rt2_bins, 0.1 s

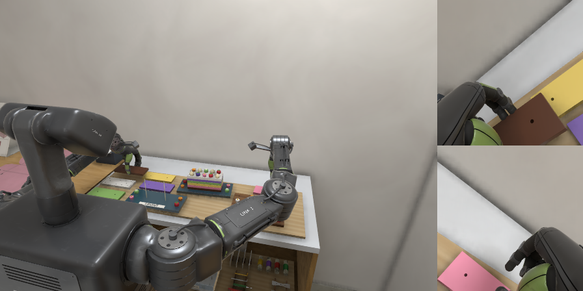R 698 -381 951, 0 0 -100, 100 1 0, 13, tips 15 27 124, 15 66 125, 7 44 74, -10 40 66, -22 39 59. L 655 254 920, 0 0 -100, -100 2 0, 52, tips 15 -12 124, 24 -80 125, 6 -80 125, -10 -41 58, -22 -40 53. Base. Camera -303 -392 1536, 88 22 -42, 24 -97 1

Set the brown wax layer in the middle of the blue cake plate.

0 128 128 128 128 128 128 220 128 128 128 128 128 128 128 128 128 128 128 128 128 128 128 116 114 136 128 128 128 156 128 128 128 128 128 128 128 128 128 128 128 128 128 128 128 128 128 128
